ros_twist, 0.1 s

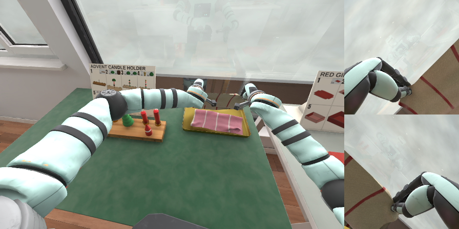R 734 -171 186, 57 4 -82, 82 4 57, 0, tips 12 27 105, 18 38 104, 4 40 106. L 718 45 192, 56 4 -82, -82 -5 -57, 0, tips 13 -30 104, 18 -39 104, 6 -39 104. Base. Head 15 38. Camera 156 22 588, 66 21 -72, 26 -97 -4

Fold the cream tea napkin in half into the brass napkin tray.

right_twist: {linear: {x: -0.134, y: -0.015, z: 0.086}, angular: {x: -0.01, y: 0.24, z: -0.01}}
right_gripper: {position: 0.000}
right_thumb: {thumb_x: 0.000, thumb_y: 0.000, thumb_z: 0.000}
right_index: {index_x: 0.000, index_y: 0.000, index_z: 0.000}
right_middle: {middle_x: 0.000, middle_y: 0.000, middle_z: 0.000}
left_twist: {linear: {x: -0.136, y: -0.014, z: 0.069}, angular: {x: -0.03, y: 0.22, z: 0.00}}
left_gripper: {position: 0.000}
left_thumb: {thumb_x: 0.000, thumb_y: 0.000, thumb_z: 0.000}
left_index: {index_x: 0.000, index_y: 0.000, index_z: 0.000}
left_middle: {middle_x: 0.000, middle_y: 0.000, middle_z: 0.000}
cmd_vel: {linear: {x: 0.000, y: 0.000}, angular: {z: 0.00}}
head: {pan: 0.00, tilt: 0.00}
